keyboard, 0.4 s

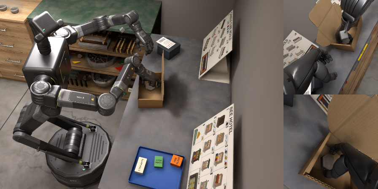R 33 1225 1158, 0 100 -5, 100 0 -2, 68, tips 15 6 124, 24 91 126, 6 87 125, -10 41 64, -21 39 58. L -11 1115 1351, 0 100 0, -75 0 67, 44, tips 15 -17 124, 21 -76 126, 4 -77 125, -12 -77 122, -28 -79 109. Base. Camera 1250, -1 75 66, 100 2 0

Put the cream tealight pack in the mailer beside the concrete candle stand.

R> a5 r75 s22 e3 l6 z28 thumb 0 -15 -1 index 0 9 0 middle 0 17 -1 ring 0 0 1 little 0 0 1
